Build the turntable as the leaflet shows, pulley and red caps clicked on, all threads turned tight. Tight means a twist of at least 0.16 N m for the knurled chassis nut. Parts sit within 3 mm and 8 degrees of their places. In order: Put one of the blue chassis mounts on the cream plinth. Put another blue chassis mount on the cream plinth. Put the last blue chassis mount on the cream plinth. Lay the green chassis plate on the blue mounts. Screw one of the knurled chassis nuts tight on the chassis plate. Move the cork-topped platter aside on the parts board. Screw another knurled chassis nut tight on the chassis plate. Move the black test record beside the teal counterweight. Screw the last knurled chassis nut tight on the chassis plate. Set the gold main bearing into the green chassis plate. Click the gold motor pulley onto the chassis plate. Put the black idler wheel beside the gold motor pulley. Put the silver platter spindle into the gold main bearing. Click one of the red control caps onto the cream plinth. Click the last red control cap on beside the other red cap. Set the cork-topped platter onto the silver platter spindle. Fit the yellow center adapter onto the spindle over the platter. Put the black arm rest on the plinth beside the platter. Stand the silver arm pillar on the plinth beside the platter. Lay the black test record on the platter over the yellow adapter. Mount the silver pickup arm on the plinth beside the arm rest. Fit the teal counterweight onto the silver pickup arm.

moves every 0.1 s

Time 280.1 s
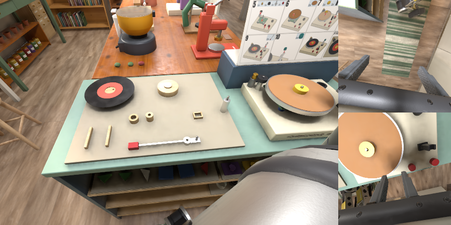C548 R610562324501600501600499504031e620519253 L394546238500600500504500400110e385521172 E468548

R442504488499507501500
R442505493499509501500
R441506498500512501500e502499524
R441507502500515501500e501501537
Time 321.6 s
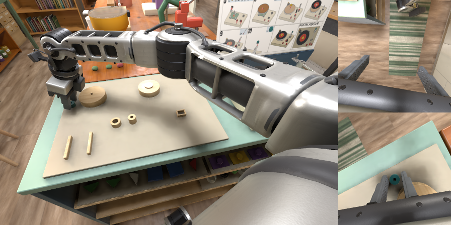C548 R417591344465594502504500600020e505535324 L393545237500600500504500400110e385521172 E468548

hold
hold
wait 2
R502492500
R507483500500501500500
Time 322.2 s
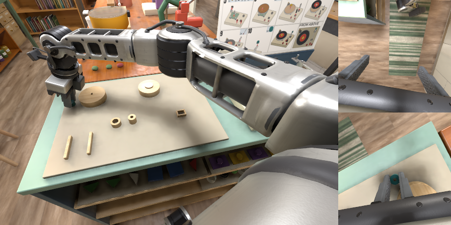C548 R417588344465594502504500600019e506535324 L393545237500600500504500400110e385521172 E468548

R521472503
R535464504500502500500
R544460505500505500500
R549462505499509500500
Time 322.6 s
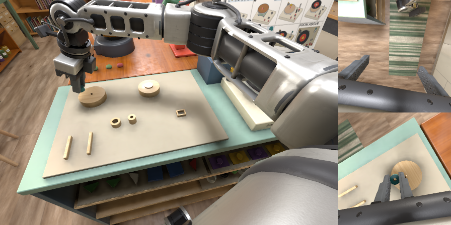C548 R433573346465593505510499599019e521527332 L393545237500600500504500400110e385521172 E468548

R554467506499515500500
R557473507499522499500
R559480507499529499500
R561485507500533499500
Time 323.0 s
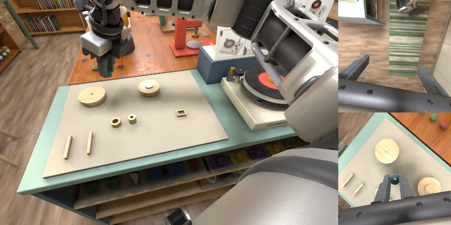C548 R458562349468593516545499589019e544521337 L393545237500600500504500400110e385521172 E468548

R563488507500535499500
R563491508499536500500
R563493510499533500500e546493490
R563494511500529499500
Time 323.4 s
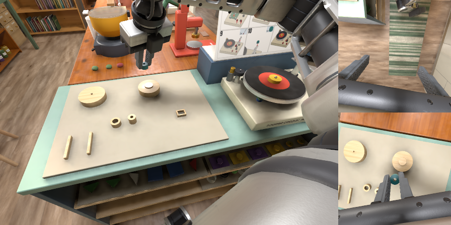C548 R485558352480593529582500557019e565518334 L393545237500600500504500400110e385521172 E468548

R563496511500524499500
R563497512500521499500
R563498513499517500500
R563499514499513500500
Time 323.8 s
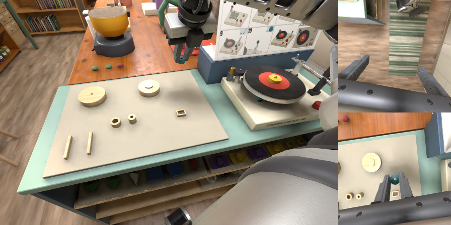C548 R513557358489593534595500531019e585520326 L393545237500600500504500400110e385521172 E468548

R563501515500511499500
R561501515500509499500
R561500515500508499500
R562500515500508500500
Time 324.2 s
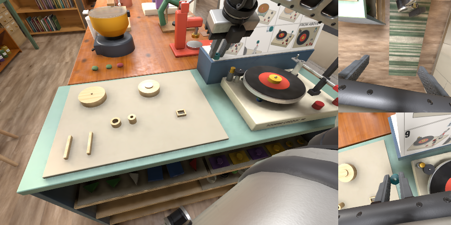C548 R540557364494594535598500518019e602524312 L393545237500600500504500400110e385521172 E468548

R562500515500508500500
R561500515500508499500
R561500515500509499500
R561500515500509500500
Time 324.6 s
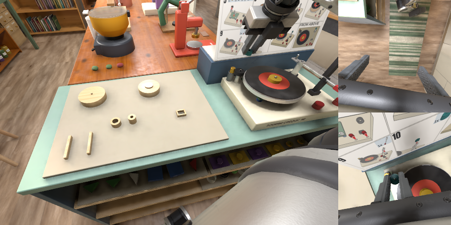C548 R568557371499594535600500505019e611527300 L393545237500600500504500400110e385521172 E468548

R561500515500508500500e509507483 Le499500500
R561500515500508499500e506507488
R561500515501508499500
R560500515501508500500
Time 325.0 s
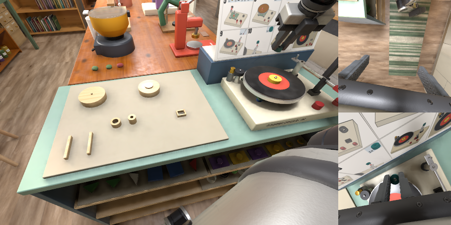C548 R595557378503594535600500493019e614530294 L393545237500600500504500400110e385521172 E468548

R558500514500508500500
R553501513500507499500
R537503510501505499500
R520504506501503499500
